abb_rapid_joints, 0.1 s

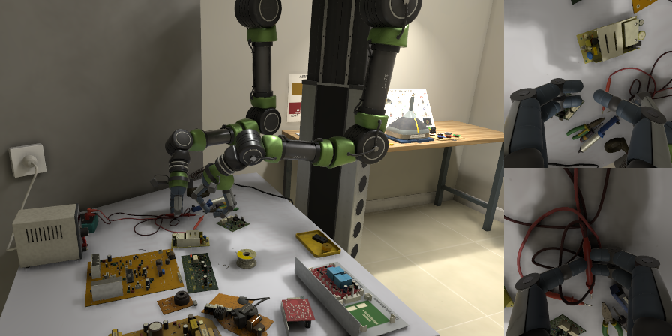R joints 13 -12 101 36 -70 107, 436 -246 3, 6 -5 -100, -62 -78 0, 3, tips 0 -9 127, 12 10 130, -12 10 130. L joints -35 -2 99 25 -54 146, 436 -86 63, 9 -15 -99, 46 -87 17, 14, tips 0 16 129, 12 -15 131, -12 -15 131. Torso joints 649. Base. Camera 1146 644 543, -73 -60 -31, -64 77 2
T_ROB_R: MoveAbsJ [13.1,-11.5,101.1,36.1,-70.3,106.9], vmax, fine, tool0;
T_ROB_R: g_MoveTo 2.6;
T_ROB_R: Set_thumb [0.0,-9.5,127.4];
T_ROB_R: Set_index [11.5,10.3,130.4];
T_ROB_R: Set_middle [-11.5,10.1,130.3];
T_ROB_L: MoveAbsJ [-35.0,-2.0,99.4,25.3,-53.5,145.6], vmax, fine, tool0;
T_ROB_L: g_MoveTo 13.6;
T_ROB_L: Set_thumb [0.0,15.8,129.5];
T_ROB_L: Set_index [11.5,-14.7,130.6];
T_ROB_L: Set_middle [-11.5,-14.9,130.7];
Set_torso [648.9];
Set_base [0.0,0.0,0.0];

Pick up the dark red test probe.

T_ROB_R: g_MoveTo 0.0;
T_ROB_R: Set_thumb [0.0,5.5,116.9];
T_ROB_R: Set_index [11.5,-3.4,122.6];
T_ROB_R: Set_middle [-11.5,-3.5,122.4];
T_ROB_L: Set_thumb [0.0,15.7,129.6];
T_ROB_L: Set_index [11.5,-15.0,130.8];
T_ROB_L: Set_middle [-11.5,-15.2,130.9];
Set_base [-0.1,0.0,0.0];
